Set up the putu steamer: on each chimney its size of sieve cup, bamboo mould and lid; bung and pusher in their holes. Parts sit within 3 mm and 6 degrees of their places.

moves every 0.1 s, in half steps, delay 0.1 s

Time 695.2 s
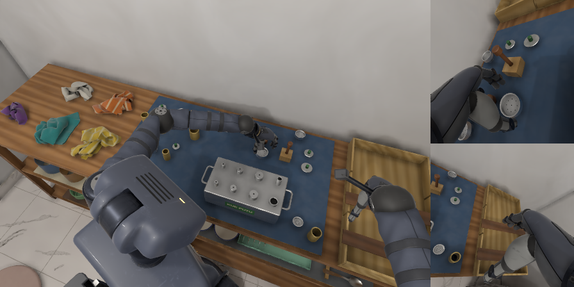C554 R596667322500600500565500576096t515488623i521606624m504606625r487607622l472604602e569611224 L550736417500600500407500462070t515496624i524411625m506411625r490460566l479461560e448674404

L498516507
L500508500
hold
hold
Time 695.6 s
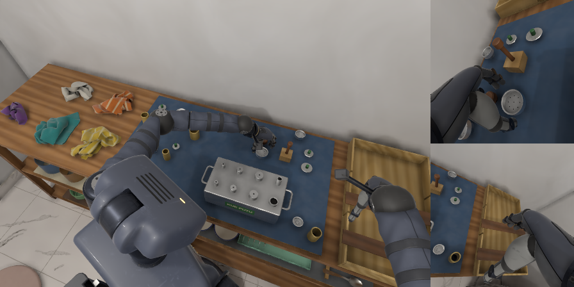C554 R596667322500600500565500576096t515488623i521606624m504606625r487607622l472604602e569611224 L549739419500600501407500462070t515496624i524411625m506411625r490460566l479461560e448676404

hold
L500510500
L500518500t500499500i500501500
L500526500t500494500i500503500m500502500r500500499l500500499
L500528500t500496500i500504500m500503500l500500499
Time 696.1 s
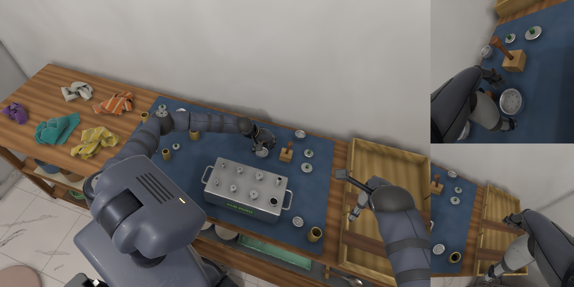C554 R596667322500600500565500576096t515488623i521606624m504606625r487607622l472604602e569611224 L549741419500600501407500462069t515495624i524411625m506411625r490460566l479461560e448677403

L502522499t500494500i500505500m501505500l501500500e503506497
L501514497t500495500i500505500m501505500l500500501e504500499
L500508500t500495500i500505500m500505500
L500504500t500496500i500505500m500505500
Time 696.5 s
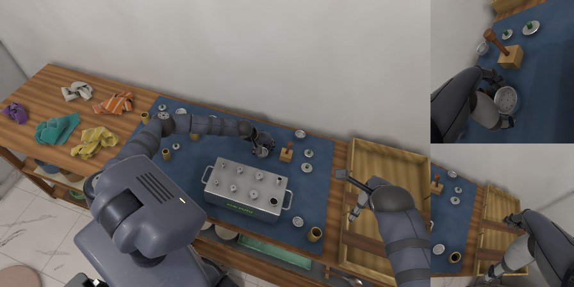C554 R596667322500600500565500576096t515488623i521606624m504606625r487607622l472604602e569611224 L549746418500600501407500462058t515489624i524416625m507416625r490460566l479461559e449679403

L500504500t500496500i500505500m500505500
Lt500496500i500501500m500505500
Lt500499500i500501500m500501500
Lt500493499i499503499m500503499r500500499l501500498
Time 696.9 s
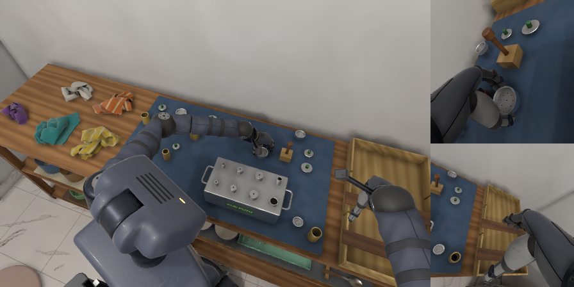C554 R596667322500600500565500576096t515488623i521606624m504606625r487607622l472604602e569611224 L549746419500600501407500462052t515487624i524420625m506420626r490460566l478461560e449679403

Lt500487499i499507500m500505499r500500497l501500497
Lt501485498i499507499m500507498
L498498501t501485498i499508499m500508498r500500497l501500497
L500486500i499509499r500500497
L499470498l501500498
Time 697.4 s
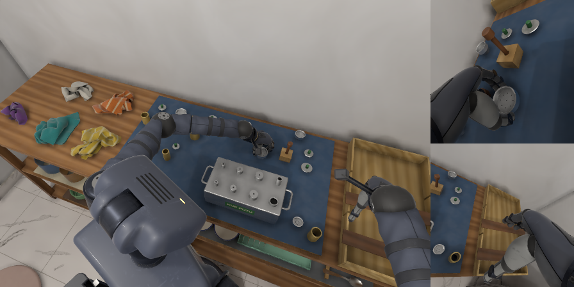C554 R596667322500600500565500576096t515488623i521606624m504606625r487607622l472604602e569611224 L549746419499600501407500462049t515485624i524421625m506421625r490460562l479461556e449679403

L498448490r500500497l500500498
L494432479
L490422461497500499500m500507499r500499497l500500498
L486420441e481460511
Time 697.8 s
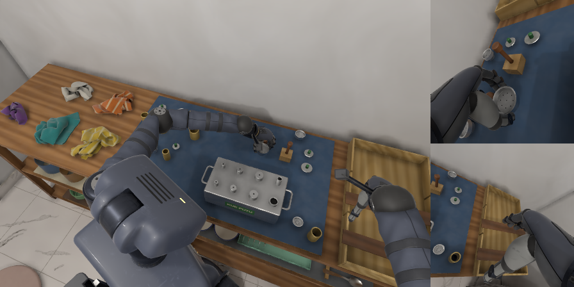C554 R596667322500600500565500576096t515488623i521606624m504606625r487607622l472604602e569611224 L548734415500600501407500462049t515485624i524421625m506421625r490460559l479461554e447675404

L484426429l500499498e486456509
L481434420
L479442414r499499499
L480448412
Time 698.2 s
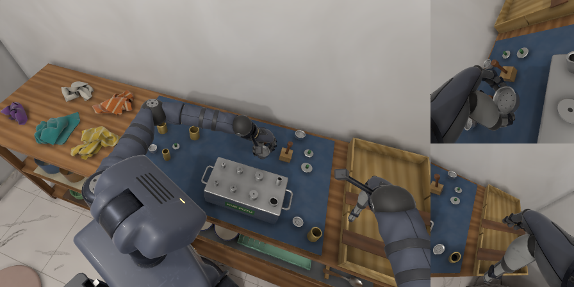C554 R596667322500600500565500576096t515488623i521606624m504606625r487607622l472604602e569612224 L545719399501600500407501462049t515485624i524421625m506421625r491459557l479460552e443666407

L480460413l500499499
L482472417r500499499
L485490431e512488498
L489506448
